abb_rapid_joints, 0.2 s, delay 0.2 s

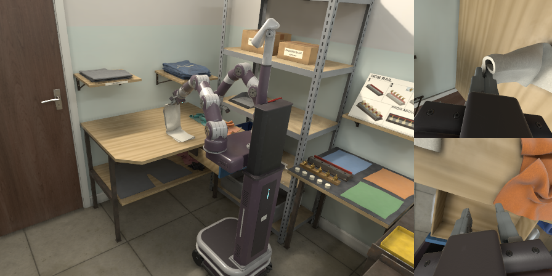R joints -6 24 16 105 -2 30 -22, 456 -148 917, 8 0 -100, 49 -87 4, 44. L joints -17 42 9 68 -43 18 -37, 710 40 1029, 74 -1 -67, -67 0 -74, 5. Torso joints 675. Base. Camera -1019 1168 1744, 69 -58 -43, -62 -78 6
T_ROB_R: MoveAbsJ [-6.4,24.4,15.6,104.9,-1.6,30.3,-22.0], vmax, fine, tool0;
T_ROB_R: g_MoveTo 43.7;
T_ROB_L: MoveAbsJ [-16.9,42.5,9.3,68.2,-42.7,17.9,-37.0], vmax, fine, tool0;
T_ROB_L: g_MoveTo 4.7;
Set_torso [674.8];
Set_base [0.0,0.0,0.0];

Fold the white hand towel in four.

T_ROB_R: MoveAbsJ [-6.4,24.3,15.7,105.0,-1.6,30.2,-22.0], vmax, fine, tool0;
T_ROB_L: MoveAbsJ [-16.3,49.8,6.2,63.5,-36.7,19.2,-43.3], vmax, fine, tool0;
T_ROB_L: g_MoveTo 6.6;
